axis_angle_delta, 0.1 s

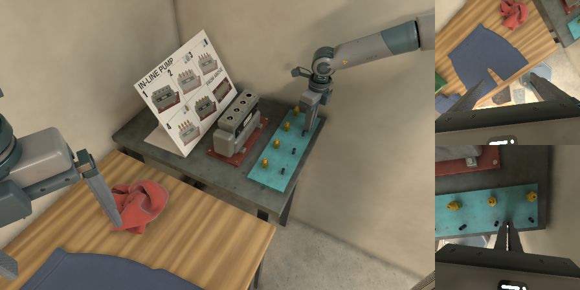R 665 -314 38, 0 0 -100, 25 -97 0, 5. L 411 437 394, 0 0 -100, 0 -100 0, 128. Base. Camera 150 325 752, 62 -31 -72, -50 -87 -5

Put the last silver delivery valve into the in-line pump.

right position: 0.0 0.0 0.5; gripper: 0.0
left position: 0.0 0.0 0.0
base: 0.0 0.0 0.0
